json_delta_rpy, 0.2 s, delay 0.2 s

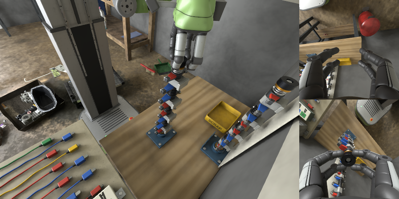R 549 12 1092, 0 -1 -100, -71 70 0, 17, tips 18 -18 130, 18 14 130, -18 10 127, -18 -14 130. L 294 439 939, 44 -10 -89, 21 98 0, 50, tips 19 33 147, 18 -33 147, -18 -33 147, -18 33 147. Base. Camera 708 -250 1285, -46 48 -75, 68 74 5

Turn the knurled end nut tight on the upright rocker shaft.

{"right": {"position": {"x": 0.7, "y": -1.1, "z": 0.9}, "rotation": {"roll": 0.4, "pitch": 0.4, "yaw": -24.2}, "grip": 0.02}, "left": {"grip": 0.39}}
